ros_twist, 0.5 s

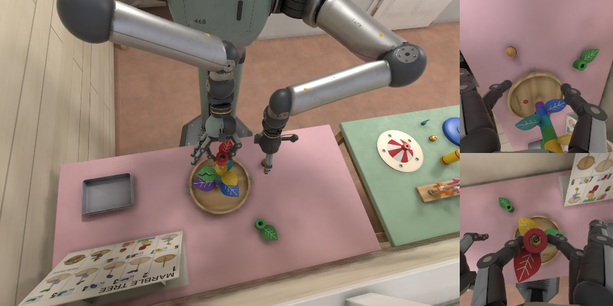R 496 49 1082, 54 9 -83, 18 -98 1, 32, tips 0 -28 144, 23 89 140, 0 23 146, -23 90 139. L 438 213 962, 19 6 -98, 98 6 20, 83, tips 0 51 145, 23 -103 129, 0 -49 146, -23 -102 129. Base. Camera 798 49 1790, -41 3 -91, -7 100 7

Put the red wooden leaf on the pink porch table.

right_twist: {linear: {x: 0.000, y: -0.152, z: -0.043}, angular: {x: 0.00, y: 0.00, z: -0.01}}
right_gripper: {position: 0.018}
right_thumb: {thumb_x: 0.000, thumb_y: 0.000, thumb_z: 0.000}
right_index: {index_x: 0.000, index_y: -0.016, index_z: 0.009}
right_middle: {middle_x: 0.000, middle_y: 0.000, middle_z: 0.000}
right_ring: {ring_x: 0.000, ring_y: -0.004, ring_z: 0.003}
left_twist: {linear: {x: 0.117, y: -0.090, z: 0.099}, angular: {x: 0.34, y: -0.18, z: -0.94}}
left_gripper: {position: 0.083}
left_thumb: {thumb_x: 0.000, thumb_y: 0.000, thumb_z: 0.000}
left_index: {index_x: 0.000, index_y: 0.000, index_z: 0.000}
left_middle: {middle_x: 0.000, middle_y: 0.000, middle_z: 0.000}
left_ring: {ring_x: 0.000, ring_y: 0.000, ring_z: 0.000}
cmd_vel: {linear: {x: 0.000, y: 0.000}, angular: {z: 0.000}}
